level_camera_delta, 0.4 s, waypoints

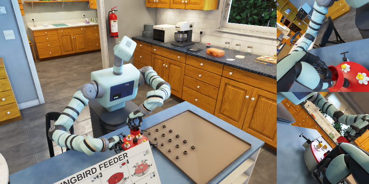R -106 710 761, 33 91 27, 70 -42 58, 0, tips 18 37 68, 14 40 105, 5 37 63. L -23 604 797, -1 100 0, 100 1 -8, 19, tips 13 -23 104, 20 -55 105, 5 -53 105. Base. Camera 752, 0 45 89, 100 1 0

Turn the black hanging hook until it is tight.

R500500500t501500500i500500500m500500500 L500500501500501500505t501503500i500498500m499498500 B500500500
